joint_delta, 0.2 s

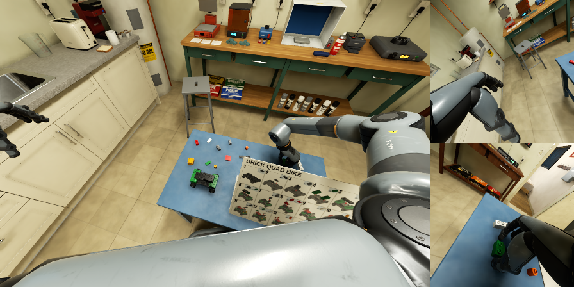R joints 58 62 -99 67 -104 78 -27, 449 -444 20, 1 -1 -100, -60 -80 0, 26, tips 17 17 123, 26 76 125, 6 44 75, -13 40 67. L joints -5 55 39 128 65 -98 12, 434 471 413, 1 0 -100, -100 0 -1, 96, tips 17 13 122, 29 -106 123, 6 -107 125, -18 -107 121. Torso joints 735. Base. Head -7 55. Camera 122 -9 719, 57 -7 -82, -13 -99 0

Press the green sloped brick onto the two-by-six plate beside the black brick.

R500500500500500500500497t500503500i500497500m500500500r500500499
